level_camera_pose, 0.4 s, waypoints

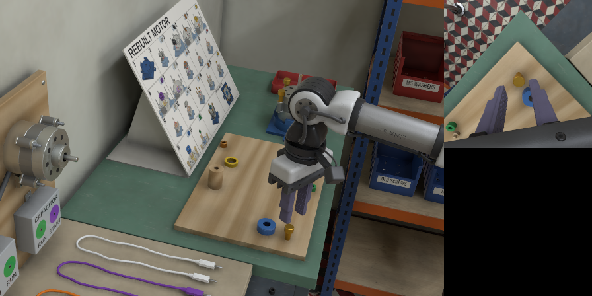R 182 660 869, 0 100 0, -74 0 -67, 30. Camera 737, 4 53 85, 100 -8 0
R545665467500600500426500433030

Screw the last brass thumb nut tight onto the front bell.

R545673467500600500426500433030
